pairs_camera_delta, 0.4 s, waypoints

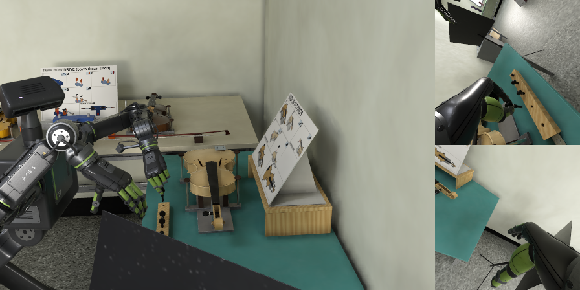R -237 153 1232, 2 93 38, 100 1 -8, 96, tips 15 -12 123, 21 106 124, 4 106 125, -13 107 122, -28 104 102. L -193 156 1784, 38 85 37, -5 -38 92, 0, tips 15 -39 125, 16 -56 126, 7 -45 63, -10 -42 56, -22 -41 51. Base. Camera 931, -2 -93 -38

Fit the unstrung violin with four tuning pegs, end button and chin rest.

R: position x=+0 y=+1 z=-1 | L: position x=+17 y=+0 z=-36 rotation rx=+13.3 ry=+15.7 rz=-4.6 grip=+1 thumb thumb_x=+2 thumb_y=-14 thumb_z=-5 index index_x=+2 index_y=+14 index_z=-5 middle middle_x=+0 middle_y=+0 middle_z=+0 ring ring_x=+0 ring_y=-1 ring_z=+0 little little_x=+1 little_y=+1 little_z=+1
